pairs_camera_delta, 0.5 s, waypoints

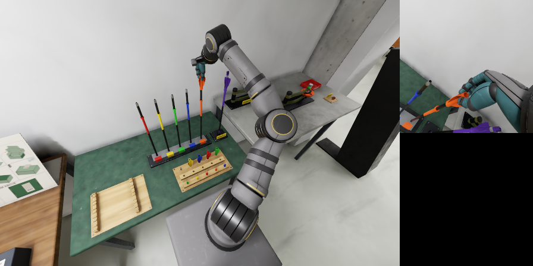R 6 -248 669, -1 61 79, -34 -75 57, 5, tips 12 30 104, 20 48 105, 5 49 105. Base. Camera 825, 0 -65 -76

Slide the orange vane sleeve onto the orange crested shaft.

position x=+0 y=+39 z=+46 rotation rx=-0.1 ry=-0.1 rz=+0.0 grip=-5 thumb thumb_x=+2 thumb_y=+14 thumb_z=-4 index index_x=-2 index_y=-7 index_z=-3 middle middle_x=+0 middle_y=-8 middle_z=-3
